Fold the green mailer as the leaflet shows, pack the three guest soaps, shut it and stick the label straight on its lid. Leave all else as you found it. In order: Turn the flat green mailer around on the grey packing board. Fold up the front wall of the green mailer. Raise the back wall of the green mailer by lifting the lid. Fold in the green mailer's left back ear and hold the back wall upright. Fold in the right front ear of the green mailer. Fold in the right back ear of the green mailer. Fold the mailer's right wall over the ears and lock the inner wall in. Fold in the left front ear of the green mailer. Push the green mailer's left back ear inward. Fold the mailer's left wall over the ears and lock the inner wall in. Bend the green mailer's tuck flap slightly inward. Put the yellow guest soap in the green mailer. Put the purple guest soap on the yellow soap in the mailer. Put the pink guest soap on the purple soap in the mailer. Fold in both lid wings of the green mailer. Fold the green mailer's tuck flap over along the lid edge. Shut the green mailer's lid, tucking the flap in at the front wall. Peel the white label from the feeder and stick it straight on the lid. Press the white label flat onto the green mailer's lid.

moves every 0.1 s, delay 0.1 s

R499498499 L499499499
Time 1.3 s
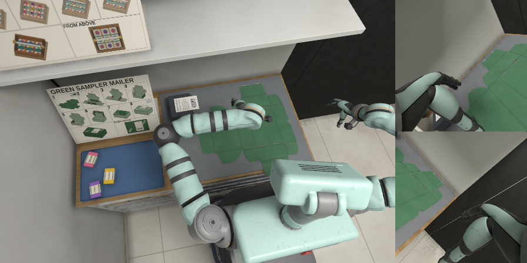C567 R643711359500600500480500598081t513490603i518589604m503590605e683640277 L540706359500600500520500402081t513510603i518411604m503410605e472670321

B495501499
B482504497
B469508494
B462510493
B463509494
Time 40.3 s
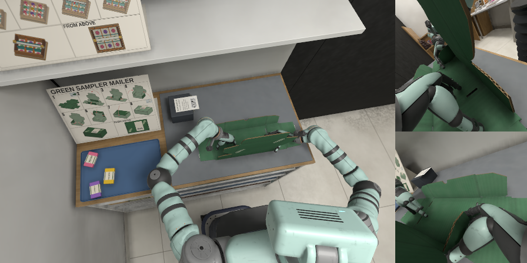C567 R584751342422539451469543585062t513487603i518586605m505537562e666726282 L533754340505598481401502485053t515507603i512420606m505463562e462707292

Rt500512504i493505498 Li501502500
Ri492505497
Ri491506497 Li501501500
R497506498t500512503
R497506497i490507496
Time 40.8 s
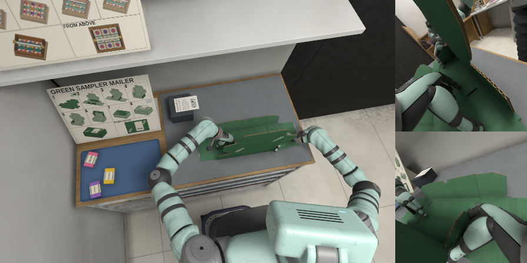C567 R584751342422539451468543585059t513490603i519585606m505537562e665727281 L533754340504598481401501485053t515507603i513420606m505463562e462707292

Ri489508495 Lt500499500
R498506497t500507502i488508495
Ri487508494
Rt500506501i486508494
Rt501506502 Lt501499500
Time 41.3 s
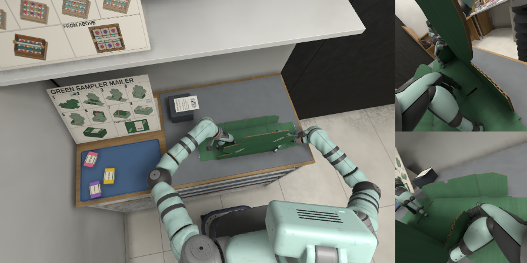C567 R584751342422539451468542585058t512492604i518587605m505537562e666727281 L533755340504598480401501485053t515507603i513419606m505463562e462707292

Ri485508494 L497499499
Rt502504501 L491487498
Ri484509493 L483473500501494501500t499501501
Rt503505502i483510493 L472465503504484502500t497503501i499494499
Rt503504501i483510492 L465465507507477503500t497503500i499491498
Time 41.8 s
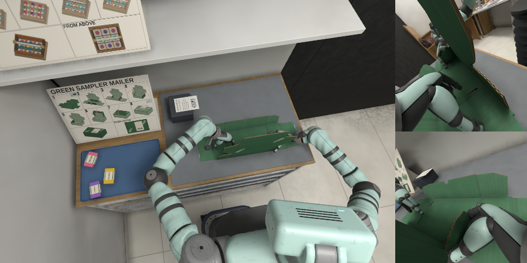C567 R584751342421538452468541585058t512491604i517586605m505537562e666727281 L529749340504598481402500481052t516506603i513421606m505463562e457704291

Ri482510492 L462467512508472503500t498503500i500492498
L466476523508470503500
Rt504503501i481509491 L477491541508472503500
R499508499i481509491 L488507545507479503500
Rt505502501i480508491m499500500 L495521530504488502500
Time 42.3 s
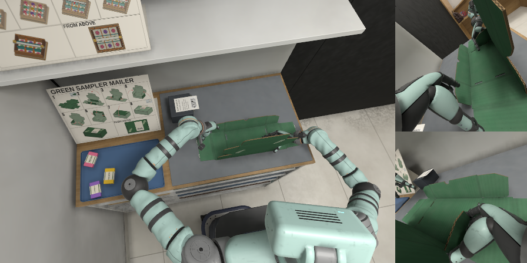C567 R584751341421539452468540586059t511492603i515588604m505537562e666727280 L512735352504600498424502435060t513510603i513411604m505463562e445693284

Ri480509491 L498528512502495501500
Rt505503501i479509490 L500528500
Rt506504501i479510490 L500519492500505500500
L497504485500517500500
Rt506504501i478510489 L499494482500527500500
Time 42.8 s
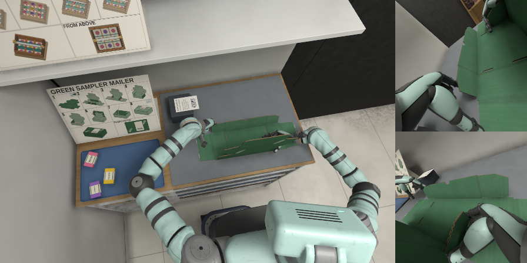C567 R584751342421539452467540586060t512490603i515587605m504537562e666727280 L511747358502600502429503429061t513510603i513411604m505463562e447699285

Rt506504501 L507491484500531500500
Rt506504501 L516492489499531499500
Ri477510489m501500500 L521497495499528500500
Rt506504501 L524501501500521500500
Rt506503500 L524505503500510500500i501498499
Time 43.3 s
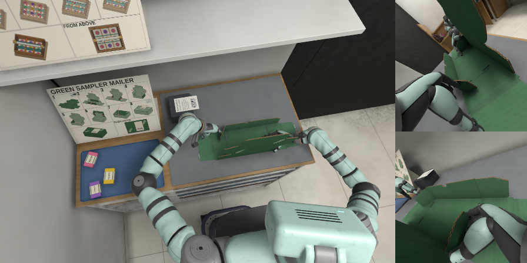C567 R584750342421539452467540586058t512492603i514588604m505537562e666727280 L516744351503600501403503476060t513510603i512412604m505463562e451700288

Rt506501500i477510489 L522508505
Ri477511488 L519511509i500497499
Rt507500499 L516512511i500495498
L513511512500500500500i500494498
L506501509
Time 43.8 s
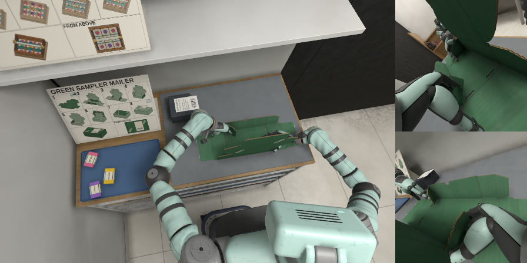C567 R584750342421539452468540586057t514493603i514588604m505537562e666727280 L528749354503600500401503485060t513510603i513413604m505463562e462703294

Rt505500500 L496483502
Rt504501501 L488469498
L481464499500501499500i499499499
Rt502502500i477512487 L477470493500506497500
L473486479499514495500i499500500
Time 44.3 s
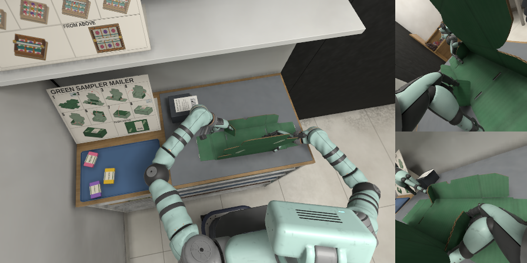C567 R584750342421539452468540586058t516492603i514588604m505537562e666727280 L525739355504600501401504486062t513510603i513409603m505463562e460698294

Rt501502500 L470498468499521492500i500500501
L469503463499523491500
Rt501501500 L474505462499521492500
L485507463498516494500
L496508467498512497500e487504484
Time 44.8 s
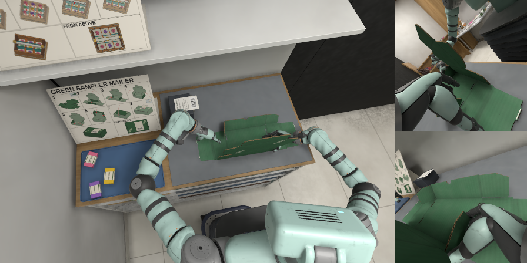C567 R584750342421539452468540586057t515494603i514588604m505537562e666727280 L510736338517599497403517520061t513510603i513411604m505463562e447701284

Ri478512487 L506509472499508500500
L514512482501508505500
L518515496503513510500
L515515508504512511500
L506512515502500508500
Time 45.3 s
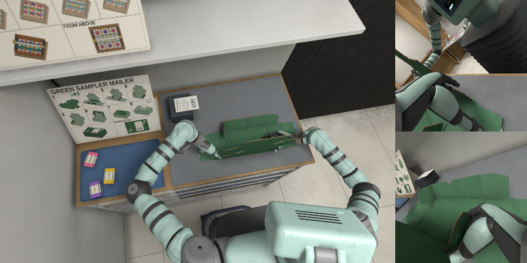C567 R583750341421539452468540586056t514494602i514589604m505537562e666727280 L513742326511599496409512540061t513510603i513411603m505463562e446703282

L499507517501486504500
L499503517501474501500
Rm499500500 L504501515499468500500
Ri478512487 L512501513496468500500
L518500511493474500500
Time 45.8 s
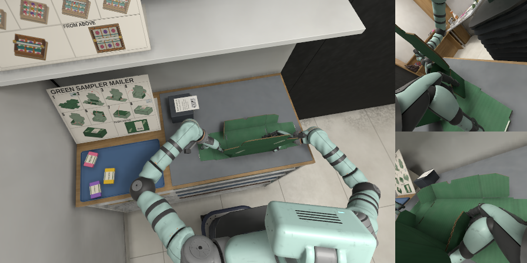C567 R583750341421539452468540586056t514494602i513589604m505537562e666727280 L515746334503600499401504511061t513510603i514411603m505463562e448704283

L522499509492485499500i498500500
L524499506491494498500
L524500501490498498500i499499499
Ri478513487 L523499496492499498500
L520499492495500499500
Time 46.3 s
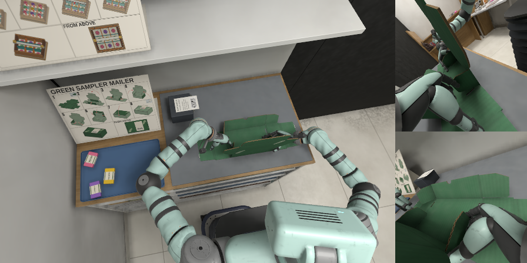C567 R583750341421539452468540586056t514494602i514589604m504537562e666727280 L527746336506598483401503484059t513510603i512413604m505463562e454704288

Rm501500500 L516499490497501499500i500499500
L512499488i501501501
L508500490i501503501
L503500496i501504501
Ri478512487 Li501504501
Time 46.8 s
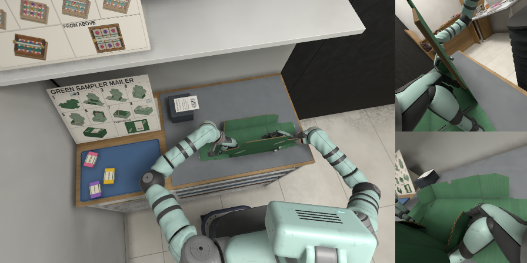C567 R584750341421539452468540586057t514494602i514589604m505537562e666727280 L535746330507597479401503484059t513510603i512414604m505463562e456705289

L500500501i501504501
Li501504501
Li501504501
hold
L499501502i501503501
L499501503i501503501
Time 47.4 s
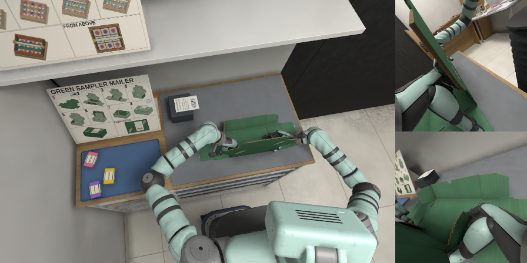C567 R584750341421539452468540586057t514494602i514589604m505537562e666727280 L536746330507597478401504484056t513510603i513419605m505463562e456705289

Li501502501
hold
hold
Li501500500
L495498505t500492500i500502498
L486495515t500488497i499507489
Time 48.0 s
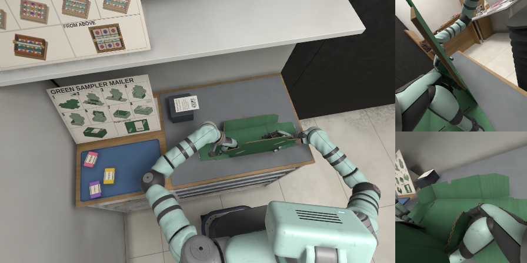C567 R583750341421539452468540586057t514494602i514589604m505537562e666727280 L536746330507597478401504484056t513510603i513421606m505463562e456705289

L478488518t500485490i499508485
L476478512501499499500t500487488
L471479507506499495500t500491497i500503500m500500499
L461491506513499488500t501483496i502514498m500500497
Rm499500500 L455504505516498484500t500500497i500500498m500500501
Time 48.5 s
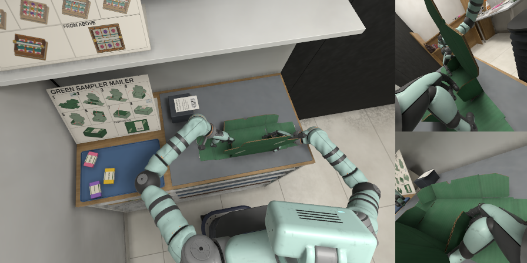C567 R584750341421539452468540586057t514494602i514589604m505537562e666727280 L524738337511598483402508484032t513491594i513431593m505463562e451701287

L455512504515498485500t500499499i500501499m500500501
L463519503511498489500t499507498i499492499
L474525501506499494500
L485527500t500503498
L496525501
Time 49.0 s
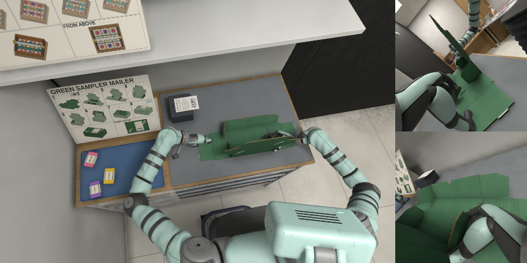C567 R583750341421539452468540586057t514494602i514589604m504537562e666727280 L504746339534594505407534486029t513489592i513432592m505463562e441713270

Ri478511487 L502522502
L504517502
Rm501500500 L505510502e503502502
L507504503
L509503503t499500500
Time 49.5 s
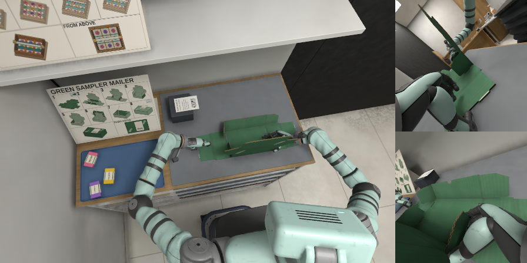C567 R583750341421539452468540586057t514494602i513589604m505537562e666727280 L504756339534594505407534486031t513491591i513431592m505463562e444718269

L510503503
L509501502
L507498502
L507492503t500496499
L509484503
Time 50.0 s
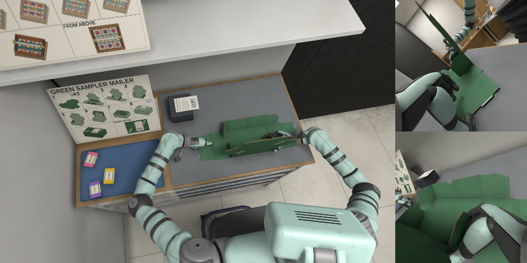C567 R583750341421539452468540586057t513494602i513589604m505537562e666727280 L506755340533594505407533485035t512494592i513431592m505463562e444717270

Ri479511488 L511481503t499494498
L514482503t499493498
L509489502t499492497
L496503500t499491497
L488515498t499492497
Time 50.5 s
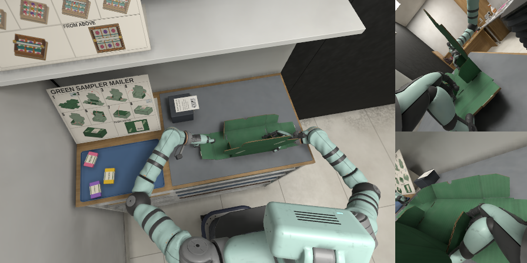C567 R583750341421539452468540586057t513494602i512589604m505537562e666727280 L508747340533594506407533485034t513493591i513431592m505463562e443714272

L490522499
L495520500
L498509501t501503501
Rm499500500 L499502501t501505502
hold
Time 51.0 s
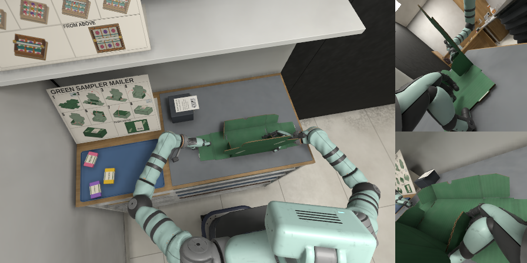C567 R583750341421539452467539586057t514494602i512589604m505537562e665727280 L504755339534594505407535486026t512485589i513431592m505463562e444718269

Lt500503501
hold
Ri480511489 L501501502t500501500
L502502502
L505502502
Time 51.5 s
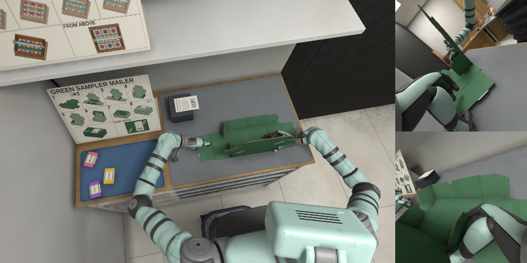C567 R583750341421539452467539586057t514494602i512589604m505537562e665727280 L504756339534594505407534486031t513491591i513431592m505463562e444718269

L508502503
Rm501500500 L510502503
L509502503
L508498502
Ri481508491 L507494502
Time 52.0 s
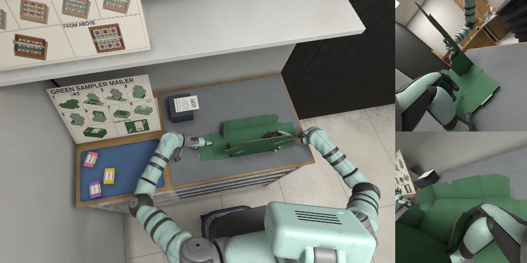C567 R583750342421539452468540586057t513494602i512590602m505537562e665727280 L506755340533594505407533485034t513493591i513431592m505463562e445718270

Ri482506492 L508487503t500496499
Ri482505494 L510481502
Ri483502495 L512481502t499494498
Ri483500497 L511486502t499493498
Ri484498497 L500497500
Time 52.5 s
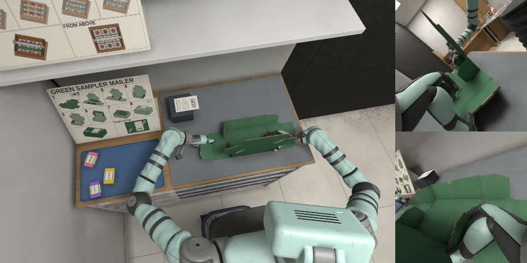C567 R583750342421539452468540586057t513494602i513589602m506537562e665727280 L508748340533594505407534486033t513493591i513431592m505463562e444715271

Ri485496498 L488510498t499494499
Ri485495498 L486519498t499497499
Ri486494499 L492521499500500500500
Ri486492499 L497513499t500502500
Ri487491500 Lt501503501
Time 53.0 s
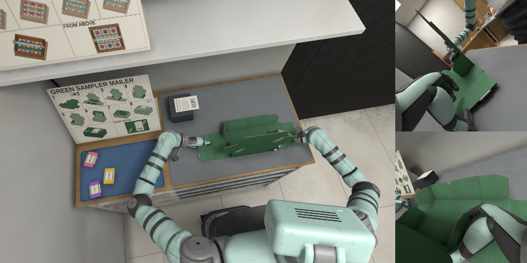C567 R583750342421539453468540586056t515493602i513586604m506537562e665727281 L504755340534594505407534486027t512487590i513431592m505463562e443717269

Ri487490500m499500501 Lt501503501
Ri487489500
Lt500501500
Ri488490499
Ri488490499m500501500
L501498499
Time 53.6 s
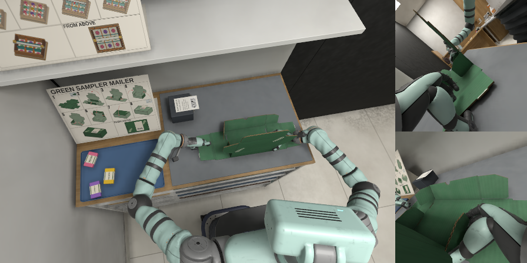C567 R584750343421539453469540586054t515493602i513583605m505536563e666727280 L504755340534594505407534486031t513490591i513431592m505463562e443718269

Rm500500499
Ri489492499
Rm501500499
hold
L502500500
Rt502501501i490496499 L506501501
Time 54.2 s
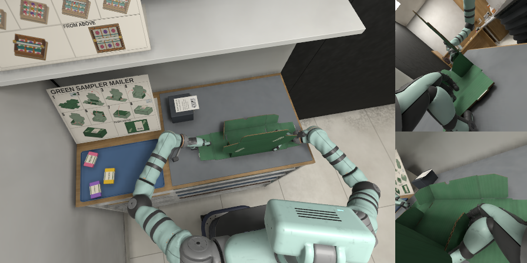C567 R584751343421539453469541586052t516493602i512578606m505537562e666727281 L504755339534594505407534486031t513490591i513431592m505463562e443718269

L510500502e503499506
Rm500499500 L511496502
Ri490497498 L512491502
Rt502502500 L513486502499501499500
Ri491498498 L514482503t499495499
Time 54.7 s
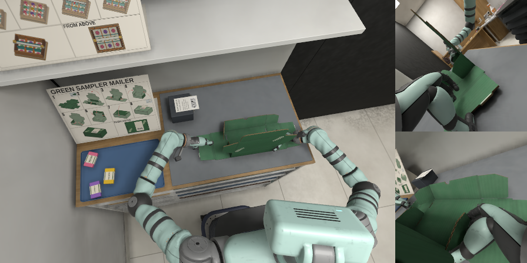C567 R584750343421539453469541586053t515492603i512578606m506537562e666727281 L507754340533594505407534486035t513494591i513431592m505463562e444717270

Rt502502500m499500500 L515479503498500499500t499494499
Rt501501500 L518477504t498493499
Ri492498499m499500501 L520476505498500499500t498493499
Rt504501500 L521475506497500499500
L523472506t498497499
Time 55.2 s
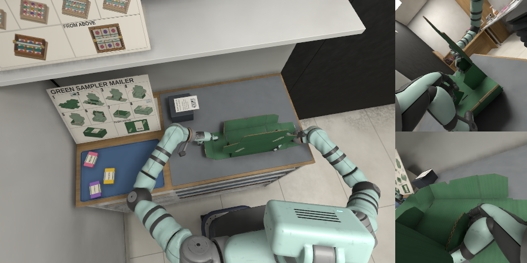C567 R584751342421539453469541586052t515493603i512579606m505536562e666727281 L513742341534594502407533485030t513490591i513431592m505463562e444711275

Rt503501500 L526472506498500499500
Rt500501500i491498499 L531475507497500499500
Rt502501500 L535479509497500499500t499500500
Rt500501500m501501500 L538485509497500499500t499501500
Rt502501501 L539491509498500499500
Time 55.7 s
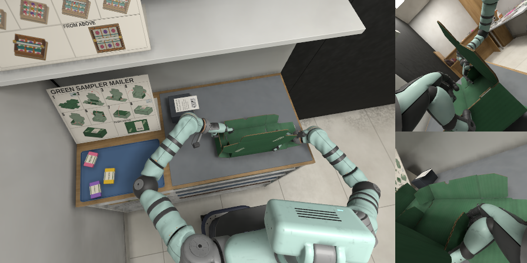C567 R584751343421539453469541586052t517493602i513578606m504536563e666727281 L529728345534594497407533483028t512488590i513431592m505463562e451705286

Rt500501500i491499498 L536498509498500499500t500502501
Rt502501500 L533503508498500499500
Ri492499499m500500499 L531508506
Rt501501500 L520508503t500502500
L491500498e492498497
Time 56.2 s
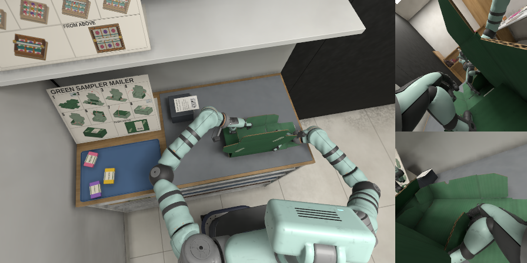C567 R584751342421539453469541586053t517493602i513578606m505537563e666727281 L549728349535593493408534482030t512490591i513431592m505463562e465705295

Rt502501501 L466494492502500500500
L457494489503500500500t501501500
Rt500502500i491500498 L457499490502500500500
Rt501502500m500499500 L459507490502500500500
Rt500501499i490500498 L461510490503500501500
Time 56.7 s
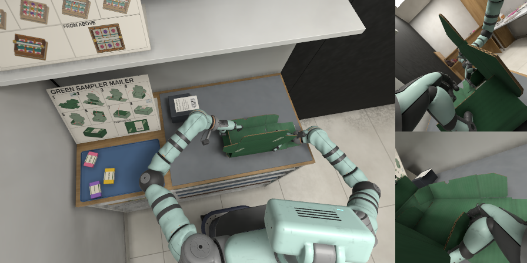C567 R584751342421539453469541586053t517492603i514578606m505537562e666727281 L534727346535594496408534483032t513491591i513431592m505463562e454704288

Rt500501500 L463501490504500501500t500499500
Rm500500501 L465490489504501501500
L466487490503501500500
Rt502502501 L465491491
Rt502502501i491499499 L462504493499500498500
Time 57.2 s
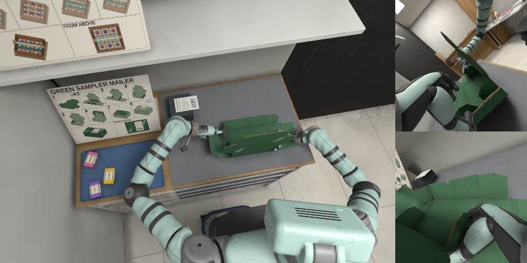C567 R584751342421539453469541586052t516493602i513579606m505536563e666727281 L514726341535594503407535485031t513491591i513431592m505463562e442704277

L463516494498500498500
L469521495498500498500
L477520497498500499500
Rt501501500m499500499 L489511499
Ri490499499
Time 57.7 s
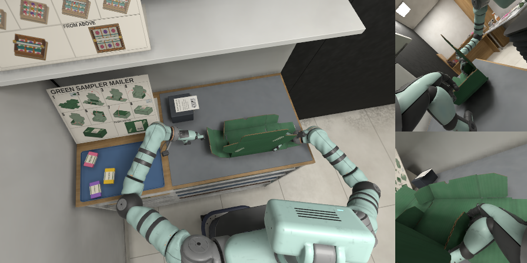C567 R584751342421539452469541586052t517493603i513579606m505536563e666727281 L496734339538593501409537484031t513491591i513431592m505463562e437707268

hold
Ri490499498
Ri490500498 L500499499
Ri490501498
Rt502501500i490501498
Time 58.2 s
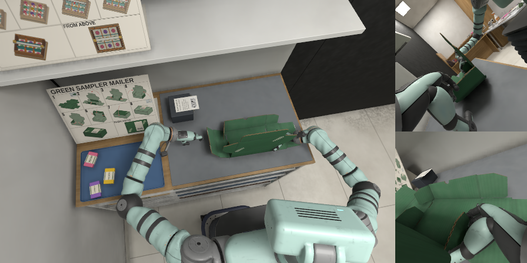C567 R584751342421539453469541586052t517493603i513578606m504536562e666727281 L495735339537593501408537484031t513491591i513431592m505463562e437707268

L500499500
Rm501500500
Rt501501500i489502497
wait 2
Ri489501498
hold
Ri490500499
Rm500500501
hold
Ri490500498
hold
Ri490501498m500501500
hold
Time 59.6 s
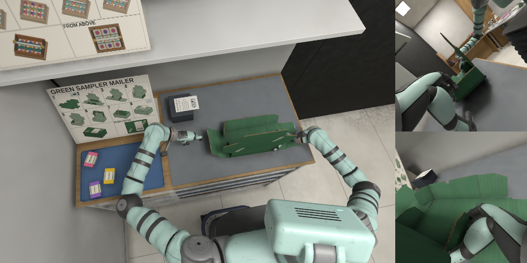C567 R584751342421539453469541586052t517493603i513578606m505537563e666727281 L495735339537593501408537484031t513491591i513431592m505463562e437707268

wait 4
Rm499500499
hold
Rm500499500
Rm500499500
hold
hold
Ri489502498
hold
hold
hold
Ri489503497m501500500
hold
Ri489504497
Ri489504497
hold
hold
Ri489504497
hold
Rm499500500
hold
hold
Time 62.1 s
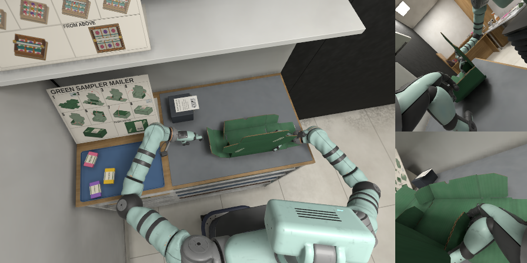C567 R584751342421539453469541586052t517493603i513579606m505536562e666727281 L495735339537593501408537484031t513491591i513431592m505463562e437707268

Lt501502505i500496506m500500507
Rm500500501 Lt503509511i502489512m499494524
Lt502515512i503484512m498472539
Lt499517507i504487506m499452534
Lt499511502i504495501m499455518
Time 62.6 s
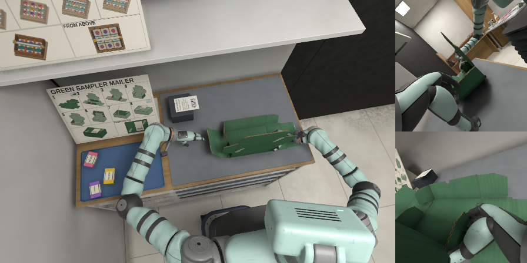C567 R584751342421539453469541586052t517493603i513579606m505536563e666727281 L495735339537593501408537484058t515502603i515415605m504450596e437707268

Ri489503497m500501500 Lt498505500i502498500m500472504
Lt499502499m500488499
Lt499501500
L501501500500500499500t500496502i500503501m500502500
Ri490502498m501500499 L506512501501500495500t500493501i500506501m500505500
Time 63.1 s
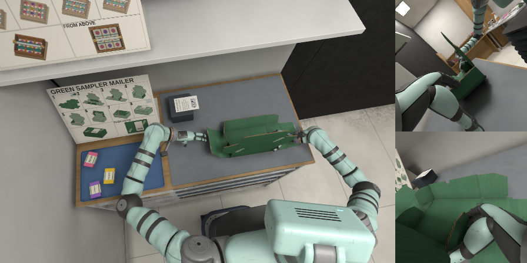C567 R584751342421539452469541586053t517493603i513579605m505537563e666727281 L495735339537593501408537484081t513510603i517411604m503411605e437707268

Ri490501498 L513520503502500491500m500505500
L526507505502499491500t500497501i500501500m500501500e511515505
Ri490500499 L537488507501499493500t500491501i500504500m500503500
L541480507t499500500i501500500m500501500
Ri490500499 L540482506500500499500t500501499m500501500
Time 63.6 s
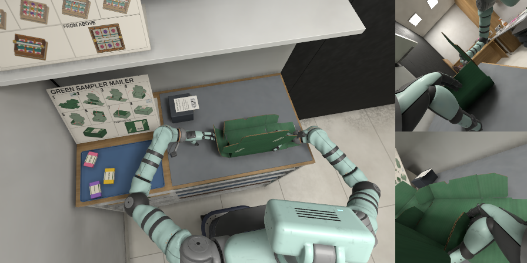C567 R584751342421539452469541586053t517493603i513579606m506537562e666727281 L509736341549587502414549485070t513500605i517419606m503417605e442713270

Ri490500498m500499500 L537491506i500498500
L535500506
Rm499499501 L531504506t500501500
L526507505
L520510503
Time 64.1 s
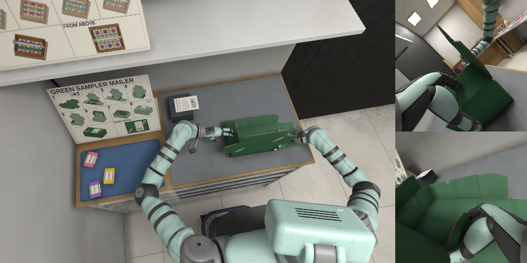C567 R584751342421539453469541586052t517493603i513578606m505536563e666727281 L528735344550587502415550485074t513504604i518417606m503417605e450715279

L515511502502500500500
Rm500501500 L510506501509498500500
L508501502517498500500
Ri490499499 L506500512523501498500m500496501
L502501524526507497500
